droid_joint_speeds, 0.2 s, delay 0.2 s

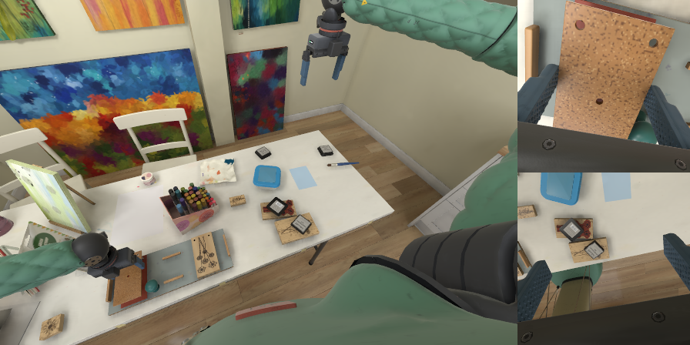R joints 107 71 -94 113 -81 98 -138, 672 -441 550, 0 0 -100, 0 -100 0, 110. L joints 72 68 -115 127 56 -62 70, 478 339 76, 0 0 -100, 1 -100 0, 84. Torso joints 818. Base. Camera 133 -27 834, 61 -23 -76, -35 -94 0

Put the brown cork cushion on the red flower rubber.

[0.00, 0.01, 0.00, 0.01, 0.00, 0.00, 0.00, 0.00, -0.03, -0.01, 0.00, -0.02, -0.02, 0.02, 0.01, 0.33, 0.000, 0.000, 0.000, 0.00]
